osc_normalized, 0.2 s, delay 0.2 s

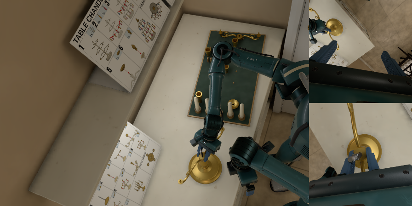R 495 -112 154, 37 27 -89, 59 -81 0, 27. L 399 122 519, 0 0 -100, 0 100 0, 110. Base. Camera 525 443 1626, 7 -52 -85, -95 22 -21

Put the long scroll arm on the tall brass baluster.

[0.000, 0.000, -0.011, 0.000, 0.000, 0.000, 0.31, 0.000, 0.000, 0.000, 0.000, 0.000, 0.000, -1.00, 0.000, 0.000, 0.000]
